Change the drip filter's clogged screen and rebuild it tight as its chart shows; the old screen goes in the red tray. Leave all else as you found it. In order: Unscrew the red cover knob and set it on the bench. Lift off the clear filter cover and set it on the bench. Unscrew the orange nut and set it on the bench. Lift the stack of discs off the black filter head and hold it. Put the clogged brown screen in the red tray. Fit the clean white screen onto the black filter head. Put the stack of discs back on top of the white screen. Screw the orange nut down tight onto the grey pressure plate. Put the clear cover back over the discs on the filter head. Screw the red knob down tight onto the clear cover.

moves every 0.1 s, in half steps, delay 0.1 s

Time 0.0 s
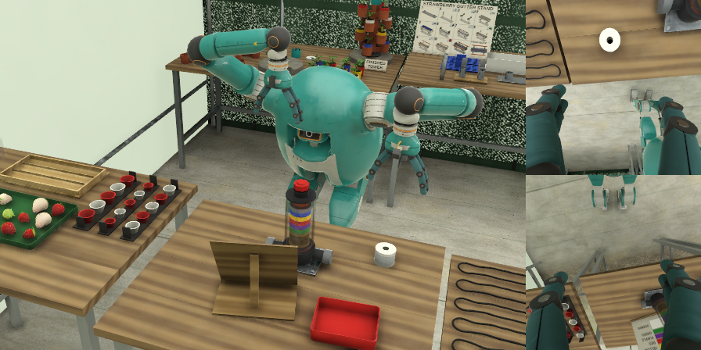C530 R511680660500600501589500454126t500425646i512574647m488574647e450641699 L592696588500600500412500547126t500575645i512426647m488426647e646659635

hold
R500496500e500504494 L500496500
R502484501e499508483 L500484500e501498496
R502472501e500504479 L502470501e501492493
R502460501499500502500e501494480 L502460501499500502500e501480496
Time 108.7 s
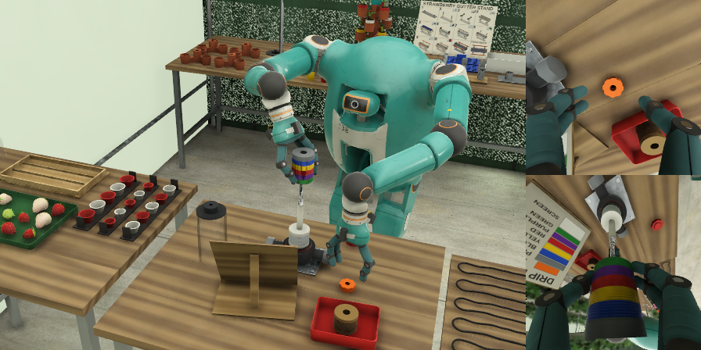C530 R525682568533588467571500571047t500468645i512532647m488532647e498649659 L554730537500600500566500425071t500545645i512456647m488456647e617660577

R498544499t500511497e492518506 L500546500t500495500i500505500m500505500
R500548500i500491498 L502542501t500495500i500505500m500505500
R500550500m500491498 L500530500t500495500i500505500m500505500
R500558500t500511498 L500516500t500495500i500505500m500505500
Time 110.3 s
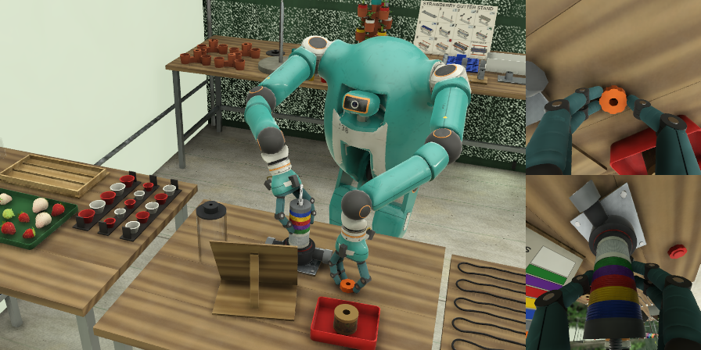C530 R525719568533588467571500571047t500468646i512531646m488532646e498669662 L555741537500600500566500425033t500526646i512477647m488475647e615666578

hold
Rt500508498i500494499m500494499 Lt500490497i500506498m500507498
Rt500503500i500498500m500498500 Lt500485496i500511497m500512497
R500502500501502498500t500499500i500501500m500501500 L500496500t500482494i500514496m500515496
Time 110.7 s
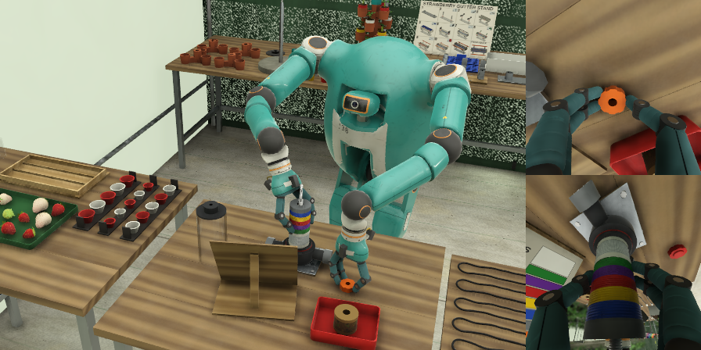C530 R525719568533588467571500571047t500468646i512531646m488532646e498669662 L555742537500600500566500425031t500524645i512477646m488475647e615666578

R500502500500502500500t500498500i500502500m500502500 L498482499t500482493m500516495
R500502500499498502500t500497500i500503500m500503500 L498460499t500481493i500514496m500517495
Rt500496500i500504500m500504500 L496434502500494500500
Rt500488500i500511500m500511500 L495414506500488500500i500515495
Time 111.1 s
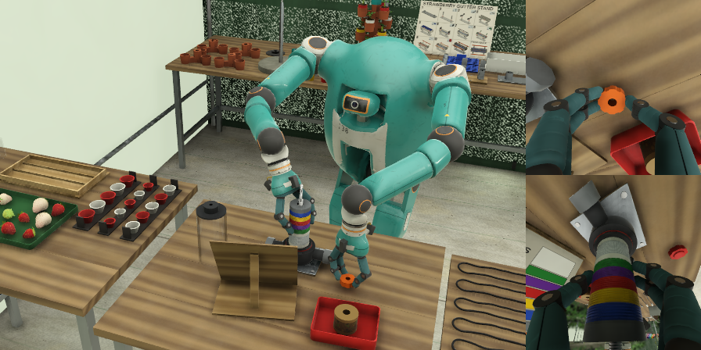C530 R525720568533588467571500571053t500465646i512534647m488535646e498670662 L555736537500600500566500425029t500523645i512478646m488475647e616664577

Rt500487500i500513500m500513500 L488404514500482500500t500481493
R499498502i500511500 L480400520500476500500
R488498511 L475400523500472500500t500480492m500518494
R476494524 L475400526500468500500t500479492i500516495
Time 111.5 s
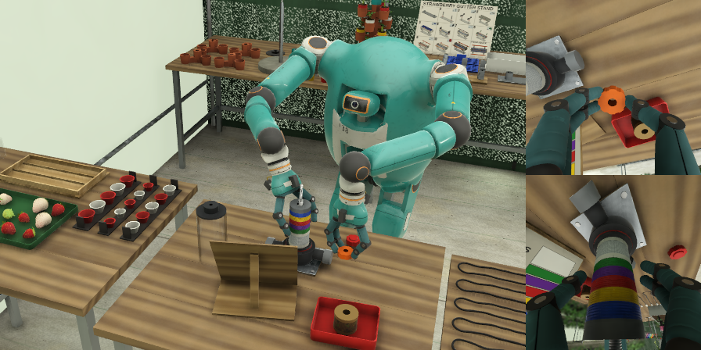C530 R525719568533588467571500571078t500452646i512547647m488547647e498670662 L552715540500600500577500436029t500523645i512478646m488475647e618653576

R460492540e454498537 L472402529500468500500
R448490551e444496549 L471402530500468500500m500519494
R443488557 L467408532501468498500
R447488555 L460414540503468500500
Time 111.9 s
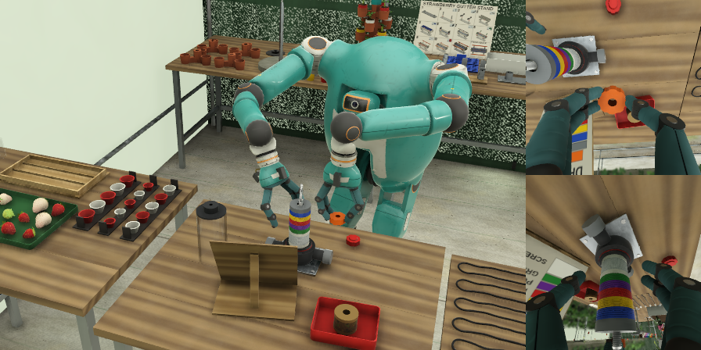C530 R515717577533588466571501571080t500451646i512548647m488548646e489669670 L546693546500600499590500457029t500523645i512478646m488476647e615642577

R459490541 L450428552502468501500
R474494527 L442446561500470500500
R488498514 L438470565500476500500t500478491i500517494
L439488561500482500500t500477491m500520493
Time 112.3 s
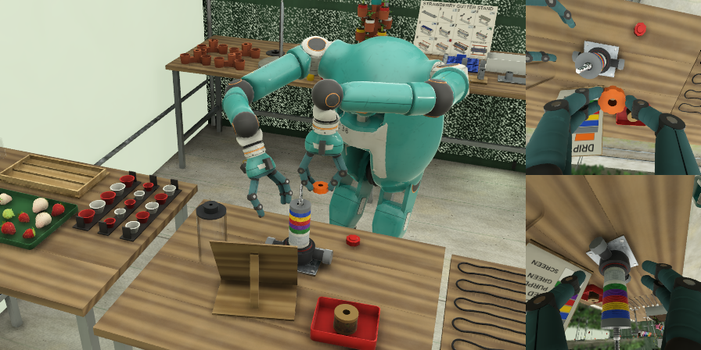C530 R508716586533588466571500571080t500451646i512548647m488548646e481670679 L534679558500600500598500478029t500523645i512478646m488476647e606634582

L452500549500488500500
L468502533
L484502515
hold
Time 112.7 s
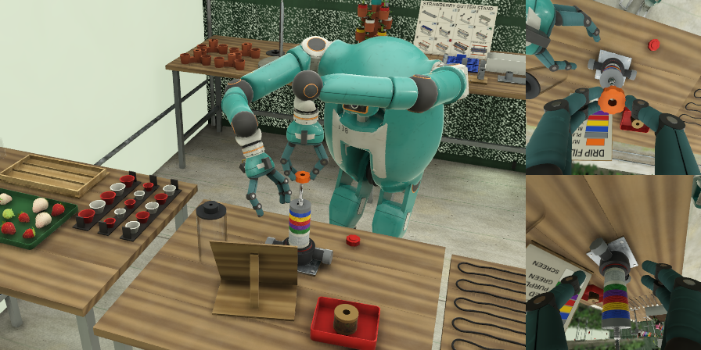C530 R507716586533588467571500571080t500451646i512548647m488548646e481670679 L525679568500600500599500486029t500523645i512478646m488476647e597633587

hold
hold
R487496509497504500500t500492500i500508500m500508500 L502518501
R471492518493510496500t500485500i500515500m500515500 L502536504
R456490526487516494500t500487500 L500548503
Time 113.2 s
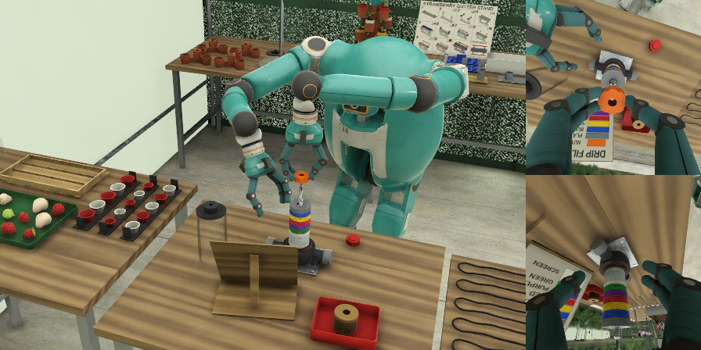C530 R507715586533588466571501570083t500450646i512550647m488550647e480670680 L525680568500600500599500485029t500523645i512478646m488476647e597634586

R450488528482518493500t500492500 L499552502
R444488525481520491500 L500548500
R442490521479522490500 L500540500
R443492517478524489500 L500530500
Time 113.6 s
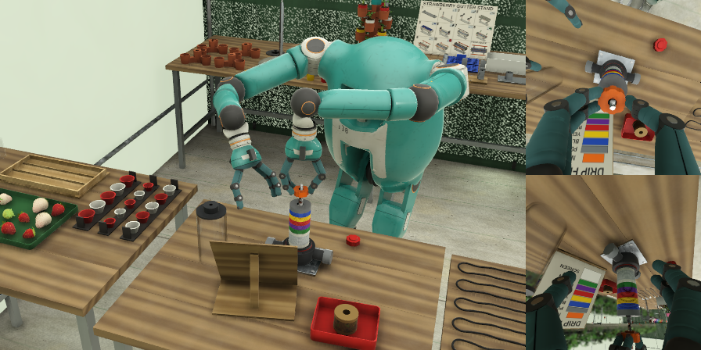C530 R496713591532581451580504560109t500437646i512562647m488562647e473673694 L525691568500600500599500485029t500523645i512478646m488476647e598639585

R443494514478524489500 L502524501
R442496508476522488500 L500512500
R442498503478520486500e495520546 L500506500500510500500
R439502497478520486500 L501506498500552500500
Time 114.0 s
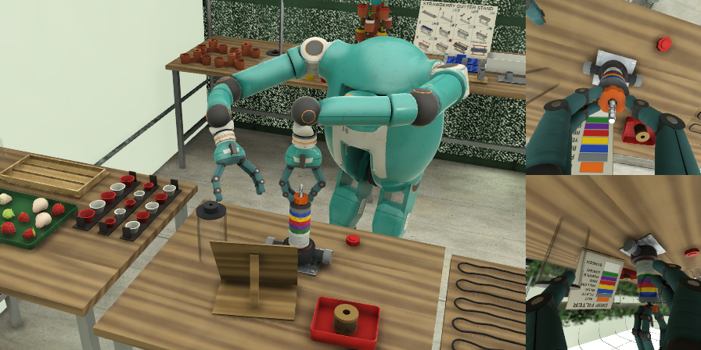C530 R483711594528569433590506544110t500436646i512563647m488563647e470678707 L525695568500600500599500485029t500523645i512478646m488476646e599642584

R436502492478520486500 L501506498500594500500
R432506486479518487500 L501506498500614500500
R433506482484514488500 L501504498498618499500
R448506481490508494500 L501504498498618499500
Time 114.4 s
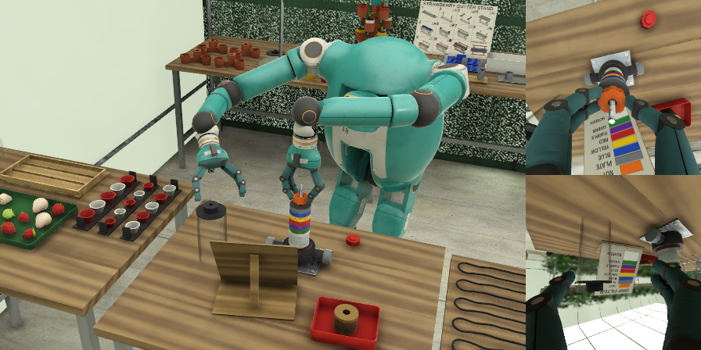C530 R469711592524554420596502529110t500436646i512563647m488563647e471684712 L525695568499600500575501433029t500523645i512479646m488476646e599642584

R465504486 L501504498501618498500
R482500493 L501504498501618498500
L501504498500618500500
L503504500498620499500
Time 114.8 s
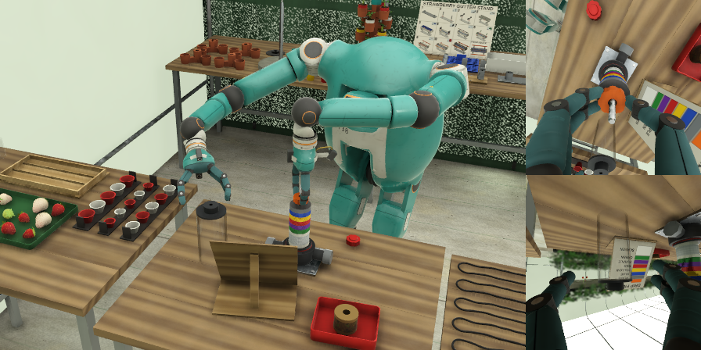C530 R461712589523550416597500526110t500436646i512563647m488563647e472686708 L525695568499600500497500400029t500523645i512479646m488476646e599643584

L503504500498620499500
L501504498500618500500
L501504498500618500500
L503504500498618499500
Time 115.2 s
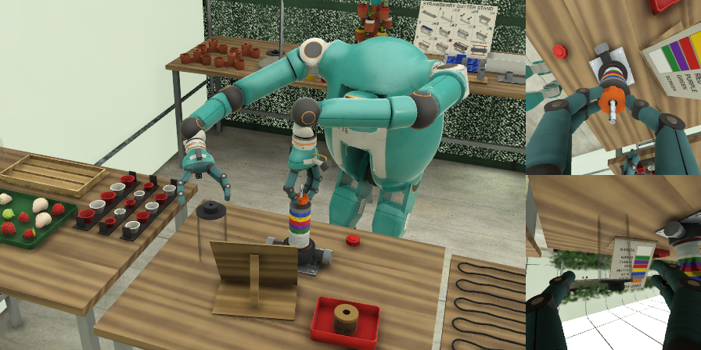C530 R461712589522550416597500526110t500436646i512563647m488563647e472686708 L525695567499600500421500439029t500523645i512479646m488476646e598643584

L503504500498618499500
L501504498500618500500
L501504498500618500500
L503504500498618499500
